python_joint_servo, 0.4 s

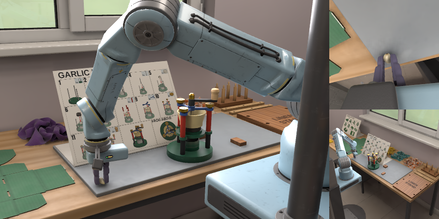R joints -70 60 -37 100 44 46 -2, 428 376 790, 0 0 -100, -15 -99 0, 13. Torso joints 533. Base. Camera -412 693 1252, 81 -50 -29, -52 -85 1
arm.servo_j([-1.228, 1.055, -0.651, 1.753, 0.762, 0.808, -0.033])
arm.gripper.move(0.013)
torso.move(0.533)
base.move(0.000, 0.000, 0.000)

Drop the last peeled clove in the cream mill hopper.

arm.servo_j([-1.157, 0.887, -0.594, 1.813, 0.586, 0.808, -0.310])
arm.gripper.move(0.011)
